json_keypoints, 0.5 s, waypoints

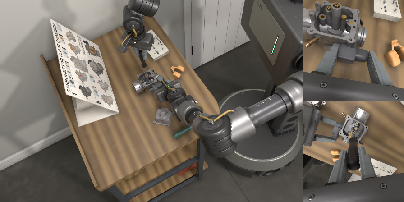R 574 -128 1017, 0 0 -100, 80 -60 0, 19. L 525 -86 834, 17 -80 -57, -98 -21 0, 50. Base. Camera 623 654 1989, -3 -50 -86, -96 26 -12
{"right": {"points": [573.8, -127.9, 1136.7, 558.5, -116.0, 1016.7, 590.0, -139.5, 1016.7]}, "left": {"points": [504.2, 10.5, 902.2, 490.8, -93.3, 833.7, 559.5, -78.2, 833.5]}, "base": [0.0, 0.0, 0.000]}

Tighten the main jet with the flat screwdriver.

{"right": {"points": [575.7, -128.9, 1141.4, 566.9, -132.9, 1021.4, 584.9, -124.0, 1021.4]}, "left": {"points": [504.4, 10.1, 901.4, 496.0, -92.3, 832.5, 554.9, -79.3, 832.4]}}
